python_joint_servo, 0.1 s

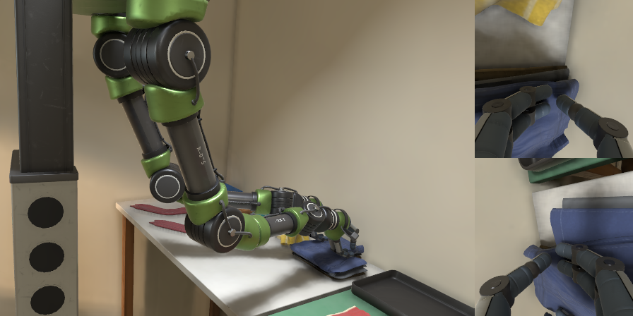R joints -18 16 71 -54 -13 -122, 733 -42 865, 63 11 -77, -77 -7 -64, 5, tips 0 -12 145, 12 11 147, -12 11 147. L joints -19 16 71 -72 -25 -103, 736 85 865, 64 5 -77, 76 10 64, 5, tips 0 12 145, 12 -11 147, -12 -11 147. Torso joints 655. Base. Camera -145 -981 1376, 44 88 -20, 90 -44 6
right.servo_j([-0.316, 0.277, 1.247, -0.946, -0.225, -2.130])
right.gripper.move(0.005)
right.move_thumb(0.000, -0.012, 0.145)
right.move_index(0.012, 0.011, 0.147)
right.move_middle(-0.012, 0.011, 0.147)
left.servo_j([-0.324, 0.286, 1.235, -1.260, -0.444, -1.802])
left.gripper.move(0.005)
left.move_thumb(0.000, 0.012, 0.145)
left.move_index(0.012, -0.011, 0.147)
left.move_middle(-0.012, -0.011, 0.147)
torso.move(0.655)
base.move(0.000, 0.000, 0.000)

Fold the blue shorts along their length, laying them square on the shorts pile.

right.servo_j([-0.319, 0.290, 1.178, -1.218, -0.201, -1.855])
right.gripper.move(0.006)
right.move_thumb(0.000, -0.011, 0.146)
left.servo_j([-0.323, 0.299, 1.169, -1.370, -0.428, -1.680])
left.move_thumb(0.000, 0.011, 0.146)
left.move_index(0.012, -0.011, 0.146)
